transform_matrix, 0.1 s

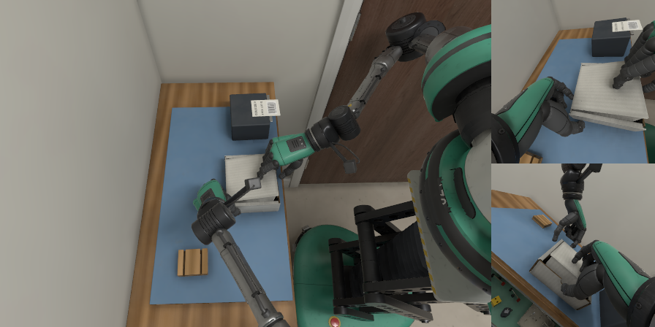R 385 -144 79, 34 12 -93, 88 30 36, 32, tips 16 14 125, 15 78 125, 7 43 71, -10 40 63, -21 40 57. L 489 -74 59, -34 -17 -92, -62 78 9, 33, tips 15 -13 124, 15 -79 125, 6 -43 74, -10 -40 66, -21 -39 60. Base. Camera 437 240 799, 2 -50 -87, -100 -6 1
right matrix: -0.324 0.884 0.338 0.385 0.946 0.303 0.115 -0.144 0.000 0.357 -0.934 0.079; gripper: 0.032; thumb: 0.016 0.014 0.125; index: 0.015 0.078 0.125; middle: 0.007 0.043 0.071; ring: -0.010 0.040 0.063; little: -0.021 0.040 0.057
left matrix: -0.706 -0.620 -0.341 0.489 -0.603 0.780 -0.168 -0.074 0.371 0.087 -0.925 0.059; gripper: 0.033; thumb: 0.015 -0.013 0.124; index: 0.015 -0.079 0.125; middle: 0.006 -0.043 0.074; ring: -0.010 -0.040 0.066; little: -0.021 -0.039 0.060
base: 0.000 0.000 0.000

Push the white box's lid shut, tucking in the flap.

right matrix: -0.316 0.899 0.304 0.384 0.949 0.299 0.101 -0.144 0.000 0.320 -0.947 0.080; gripper: 0.031; index: 0.015 0.077 0.125; ring: -0.010 0.040 0.064
left matrix: -0.707 -0.619 -0.342 0.488 -0.602 0.780 -0.168 -0.074 0.371 0.087 -0.925 0.059; gripper: 0.032; index: 0.016 -0.079 0.126; middle: 0.006 -0.043 0.073
